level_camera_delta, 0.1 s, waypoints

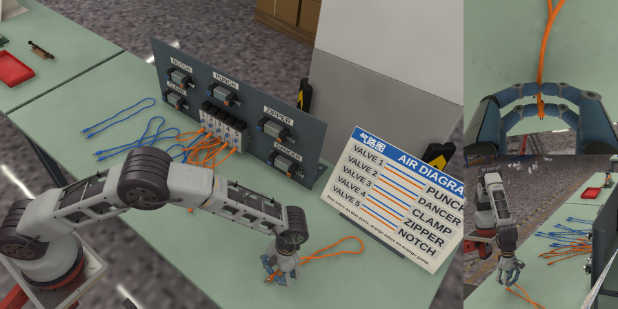R 117 1040 456, -7 100 -5, 62 1 -78, 0, tips 19 -8 130, 18 8 129, -18 11 131, -18 -12 131. Base. Camera 1089, -2 74 67, 100 2 0

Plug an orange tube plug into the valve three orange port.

R472483546500466500501t500513490i500480485m500476482r500525482 B501500500
